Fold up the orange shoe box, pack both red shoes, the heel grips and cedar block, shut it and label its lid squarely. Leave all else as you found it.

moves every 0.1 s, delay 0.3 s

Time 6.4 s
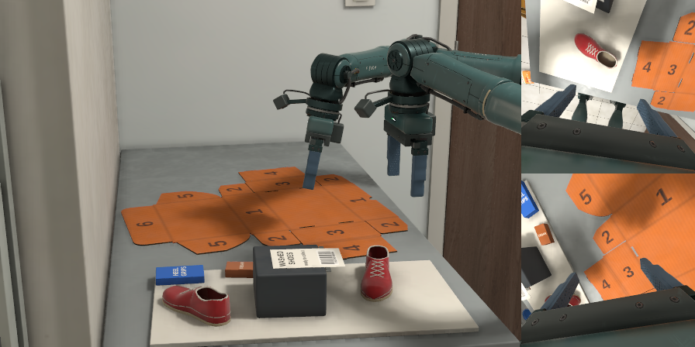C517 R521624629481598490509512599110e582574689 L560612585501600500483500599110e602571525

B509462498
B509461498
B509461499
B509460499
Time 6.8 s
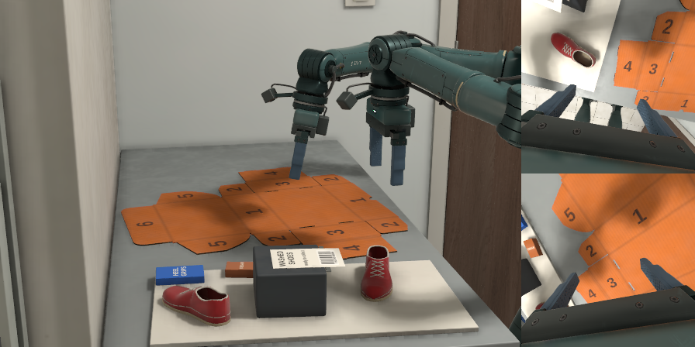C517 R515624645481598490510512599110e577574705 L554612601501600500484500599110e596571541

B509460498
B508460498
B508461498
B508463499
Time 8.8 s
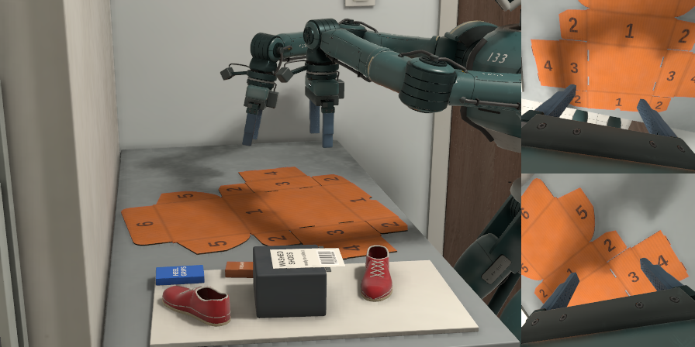C517 R493624704481598490512512599110e556574763 L531612660501600500485500599110e572571599

R485541483503486502500 L482525478501500505500
R481552479504484502500 L477532472501500506500
R482546481503485502500 L477531473501500506500
R490529489502490501500 L478530473501500506500
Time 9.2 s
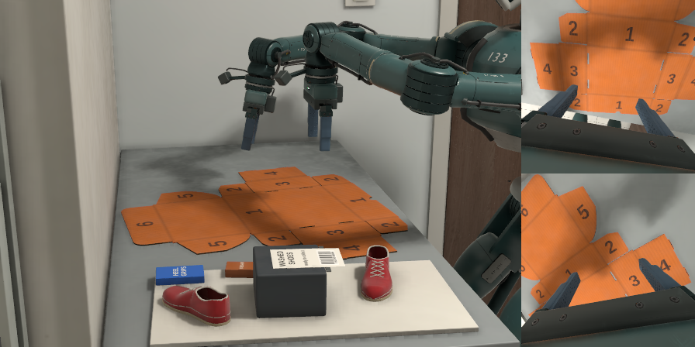C517 R490630702480598490505511599101e555575762 L529616657498600500485499599101e572572598

R496511496501496501500 L478531472501500506500
L478531473501500507500
L478530474501500507500
L478530473501500506500
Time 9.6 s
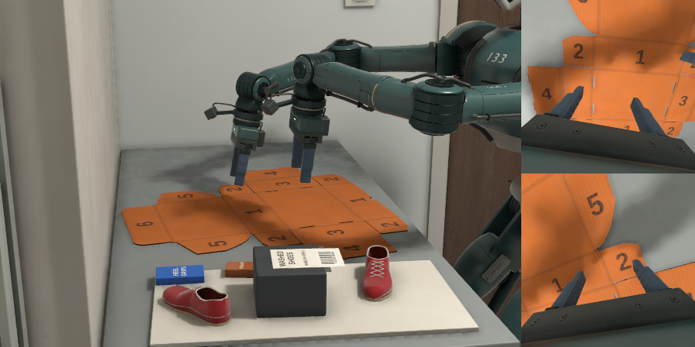C517 R484646696481598491487507599085e552584750 L517631644489599502486496599085e575581589

L480528474501500506500
L488518484
L496506494500500502500
hold
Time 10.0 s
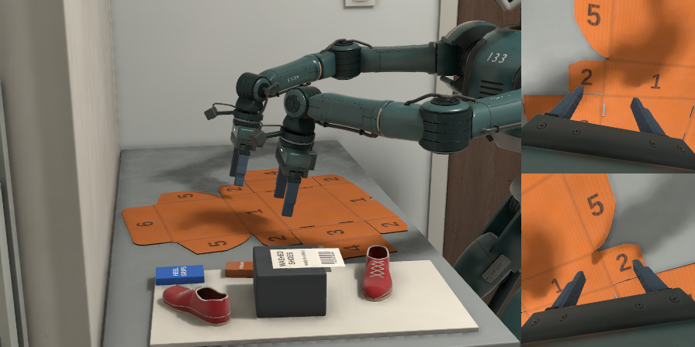C517 R484646696480598491487507599085e552584750 L508644633480598504486493599085e578588584

hold
hold
hold
L500500501
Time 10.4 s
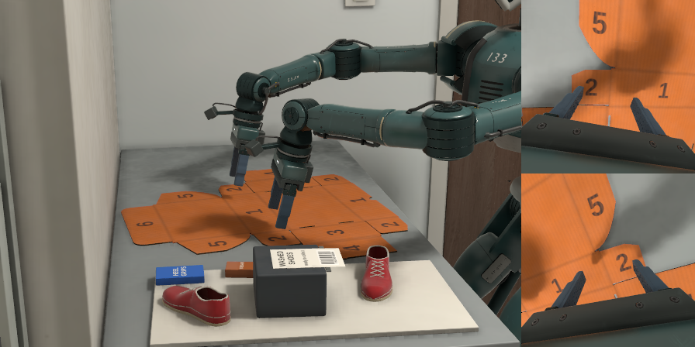C517 R484645696480598491487507599085e552584750 L507646631478598504486493599085e579588583

hold
L499500501
hold
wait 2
R500511499 L500512500
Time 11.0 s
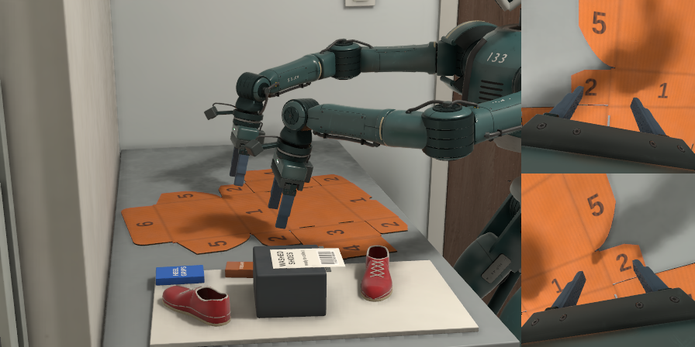C517 R484645696480598491487507599085e552584750 L507646631478598504486493599085e578588584

R500522499 L500523500
R500523500 L500524500
R502515501 L500516500
R512509507499504499500 L497509503501497500500
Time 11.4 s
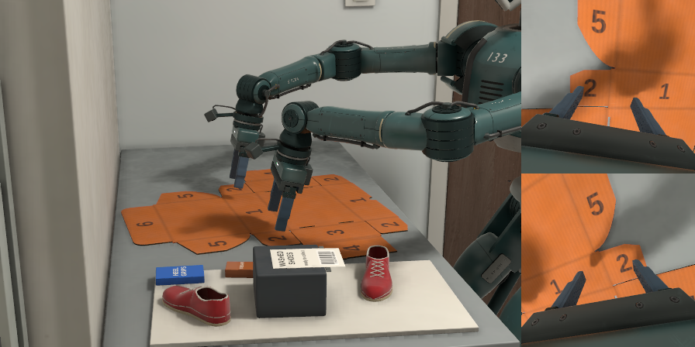C517 R485648696480598491487507599085e552585750 L507649631478598504486493599085e578589584

R521508514498507498500 L493509506502493499500
R524508516497509497500 L492508508503491498500
R522507514497509497500 L493507508504491499500
R514500509 L495499505
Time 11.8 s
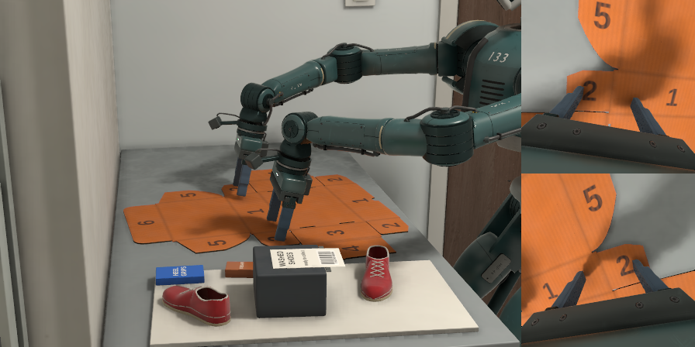C517 R487652698479597491490507599085e552587751 L506652632478597503484493598085e578592585

R505492506498502498500 L498492500503498500500
R498487517 L502487483
R496487529 L506487469
R497493522 L505493476
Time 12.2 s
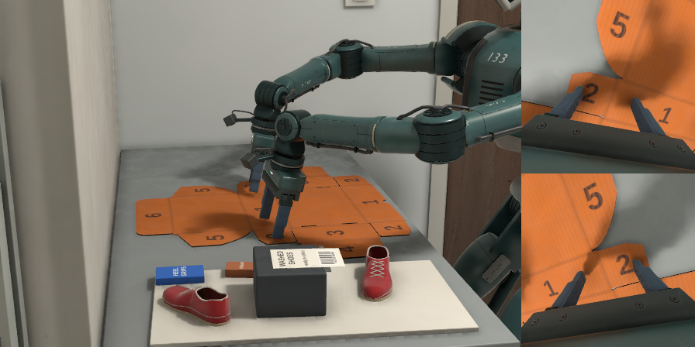C517 R494651703480598491500509600085e555586763 L504651634479598503474491596085e576591588

R498498508 L502498491
L500500499
hold
R501502500501499500500 L501502501499501500500
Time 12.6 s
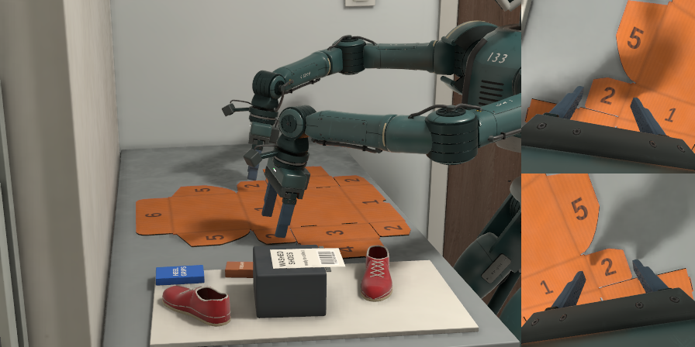C517 R493647711480598490500510599085e557585768 L505648625478598504474490596085e580590582

R503510500502492501500 L504511502498506500500
R505518501503486502500 L506519503497512500500
R503517501502490501500 L505517502498509500500
R501510498501496500500 L501510502
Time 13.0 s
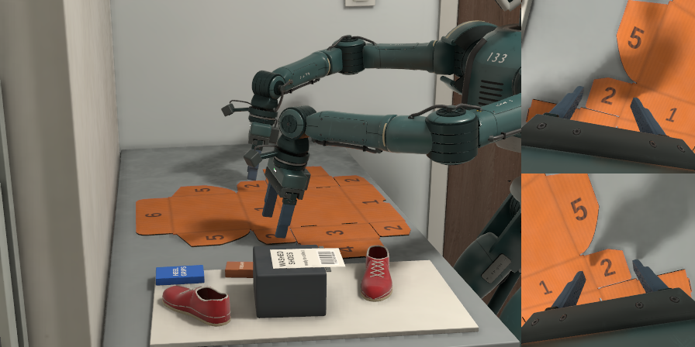C517 R494649711481598490495509599085e557585768 L506649625478598504477491597085e580590582

R501505492 L499506507
R502505487 L498506513500500499500
R502505487 L498506513
hold
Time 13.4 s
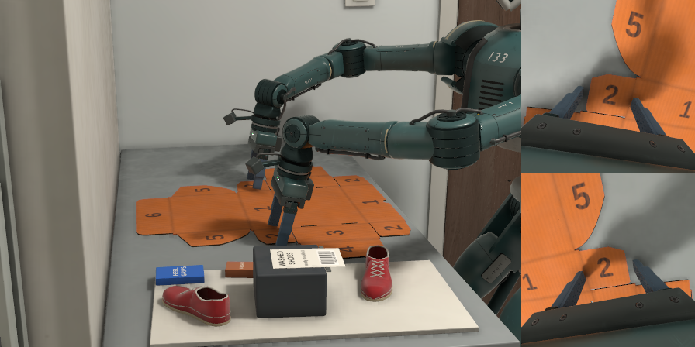C517 R495652711480598492486505599086e557587768 L507653626478598502485494599087e580592582

R501504494 L499505507
hold
L499504507
R500499495 L499499507
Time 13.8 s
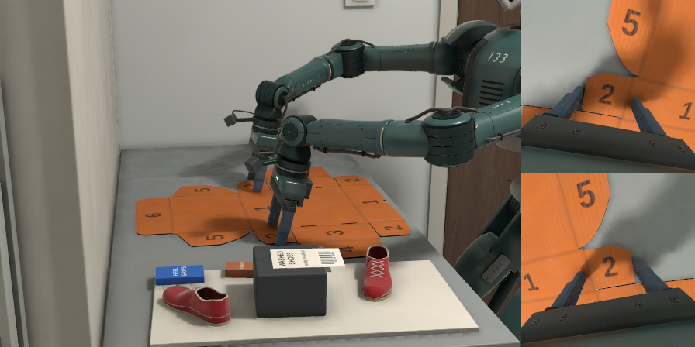C517 R495652709480598493486504599086e557587766 L507653628479598500485496599087e579592584

R500494494 L499494507
R501486493 L499486508
R502480491 L500480509
R502479489 L499479512
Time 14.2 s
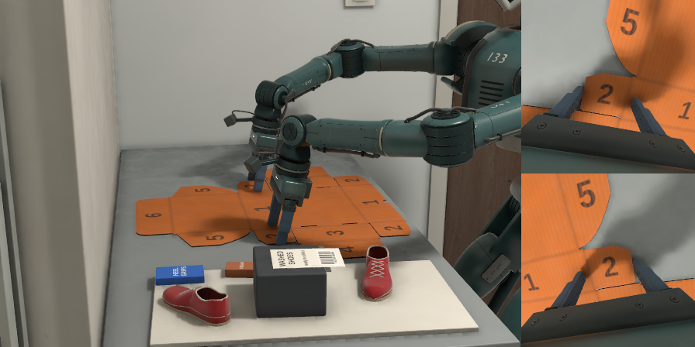C517 R495652709480598493486504599086e557587766 L507653628479598501485496599087e579592584

R503481486 L498481514
R503484484 L498483515
R503488485 L498488515
R502500493 L499500507
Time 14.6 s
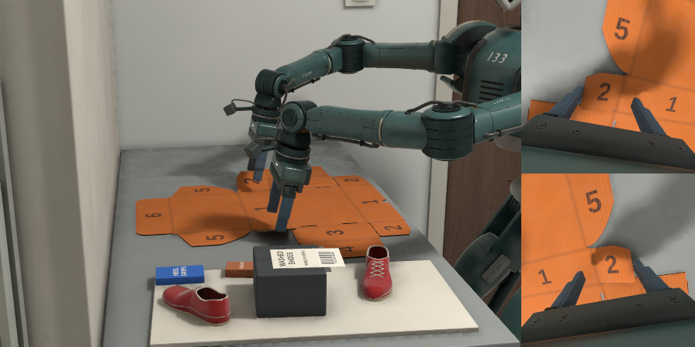C517 R495645707480598493486505599086e556584766 L507646630479598501485495599087e578589584

R500512504497500499500 L500512496504501500500
R497520520492500499500e508510521 L503520479508501501500
R494521531488500498460e514514531 L505520468512500502460
R495518527490500499460e512511525 L505518473509499502460
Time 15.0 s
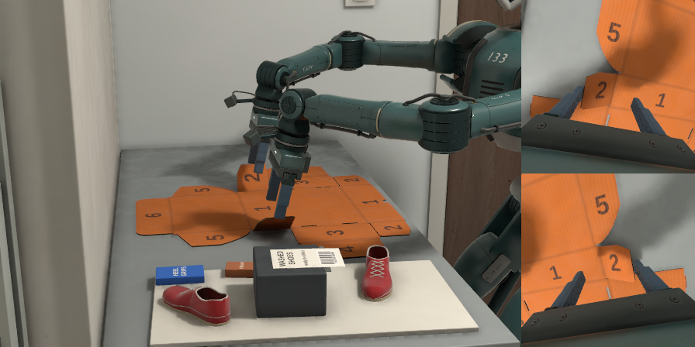C517 R495642706480598492486505599086e556582766 L507643631479598502485495599086e578587585

R498515510e505508509 L502515490
R500509501 L500509500501500500500
hold
R500500500 L500500500
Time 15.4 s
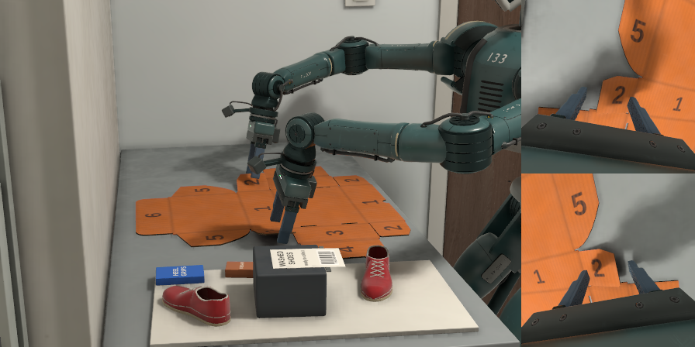C517 R494649715481596480485517597065e560586774 L508650622477596513486483598069e584592576

hold
hold
hold
R501497495500500499500 L499498504
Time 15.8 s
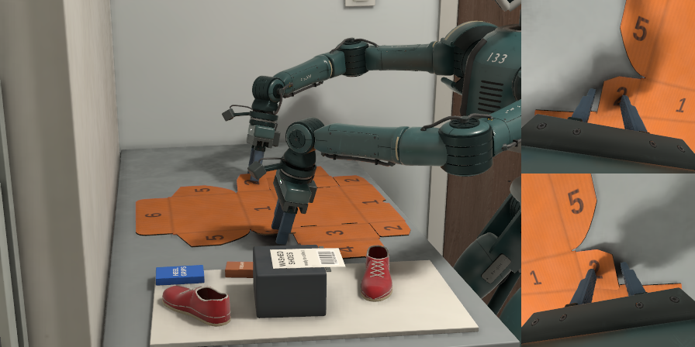C517 R494651715481596480485517597045e560587774 L508652622477596514486483597045e585593576

R501494490 L497495509
R501487489 L497487511
R502480488 L498480512
R504477482500500500500 L499476518
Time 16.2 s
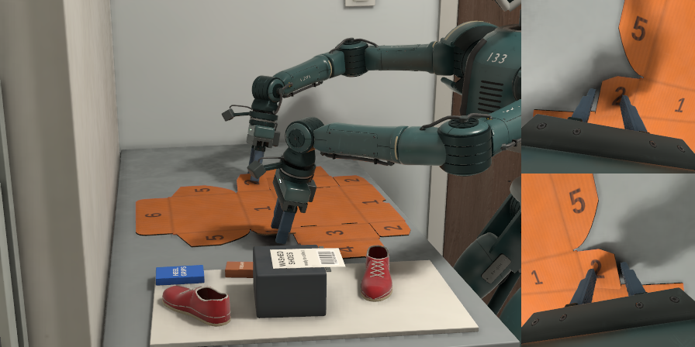C517 R494650713482596480486517597045e560587774 L508651623477596514486483597045e584593576

R505478476 L498478524
R507482472 L497482529501501500500
R507488470 L497488530
R506497471 L497497529
